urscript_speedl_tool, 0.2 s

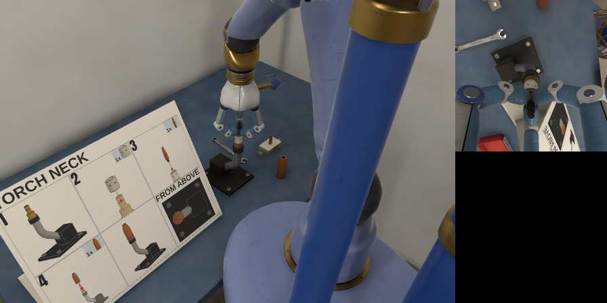R 40 601 773, 2 100 0, -6 0 -100, 6, tips 0 -11 132, 10 5 132, -9 5 131. Base. Camera 1619, 1 65 76, 100 -2 0

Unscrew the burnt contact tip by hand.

speedl(in_tool([0.000, 0.000, -0.004, 0.01, 0.00, -0.14]), a=5)
rq_move(255)
set_thumb([0.000, 0.000, 0.000])
set_index([0.000, 0.000, 0.000])
set_middle([0.000, 0.000, 0.000])
set_base([0.000, 0.000, 0.00])
